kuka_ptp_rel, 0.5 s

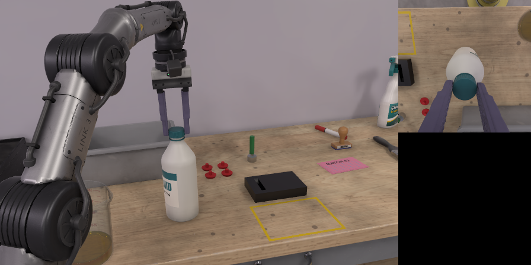R joints 26 28 7 52 0 92 -20, 457 -224 223, 1 -1 -100, 11 99 -1, 35. Camera -249 -156 487, 92 -15 -36, -18 -98 -5

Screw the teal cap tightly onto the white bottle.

PTP_REL {A1 0.10, A2 -0.10, A3 0.13, A4 0.16, A5 0.16, A6 -0.19, A7 45.64}
GRIP(24.0)
